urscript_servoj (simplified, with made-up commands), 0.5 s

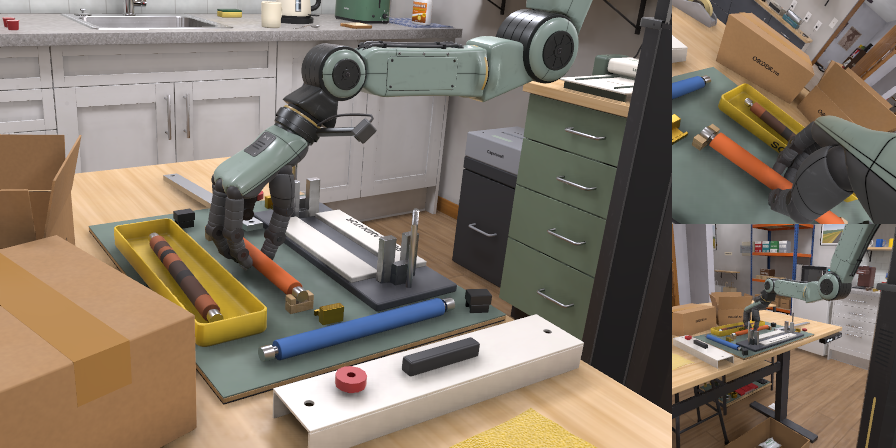R joints -16 14 78 4 -54 -7, 643 194 37, 0 0 -100, 93 37 0, 18, tips 20 37 149, 31 74 150, 8 75 150, -13 49 79. Torso joints 769. Base. Camera 714 1079 421, -19 -91 -36, -98 18 5
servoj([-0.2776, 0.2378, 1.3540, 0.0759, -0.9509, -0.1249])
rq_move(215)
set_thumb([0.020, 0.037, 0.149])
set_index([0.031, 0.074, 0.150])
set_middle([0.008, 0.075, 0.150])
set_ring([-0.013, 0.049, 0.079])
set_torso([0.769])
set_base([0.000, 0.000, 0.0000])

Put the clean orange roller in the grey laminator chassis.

servoj([-0.2755, 0.2337, 1.3780, 0.0761, -0.9706, -0.1251])
rq_move(253)
set_thumb([0.023, 0.068, 0.137])
set_index([0.029, 0.059, 0.145])
set_middle([0.007, 0.060, 0.143])
set_ring([-0.013, 0.049, 0.073])
set_base([0.000, 0.000, 0.0002])
